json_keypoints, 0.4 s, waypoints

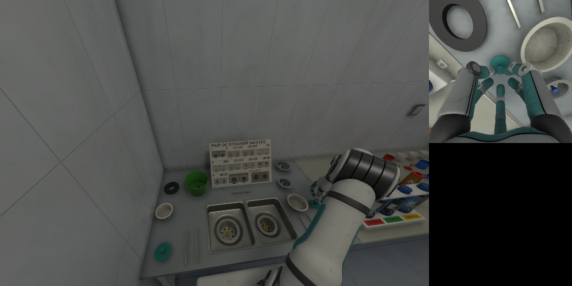R 442 -480 933, 0 1 -100, 100 7 0, 30, tips 0 -23 147, 22 -7 146, 14 19 147, -13 19 146, -21 -7 146. Base. Camera 29 172 1649, 82 -10 -57, -13 -99 0
{"arm": {"points": [442.1, -481.0, 1052.7, 416.8, -481.9, 932.8, 466.8, -478.5, 932.6], "thumb": [0.0, -23.0, 146.8], "index": [21.8, -7.1, 146.3], "middle": [13.7, 19.0, 146.9], "ring": [-13.2, 18.5, 146.4], "little": [-21.5, -6.9, 146.4]}, "base": [0.0, 0.0, 0.000]}

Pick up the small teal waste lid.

{"arm": {"points": [445.6, -482.7, 1008.0, 419.8, -484.5, 888.2, 470.0, -480.7, 887.9], "thumb": [0.0, -22.4, 146.8], "index": [21.1, -6.9, 146.3], "middle": [13.9, 19.1, 146.8], "ring": [-13.2, 18.7, 146.4], "little": [-21.6, -6.8, 146.3]}}
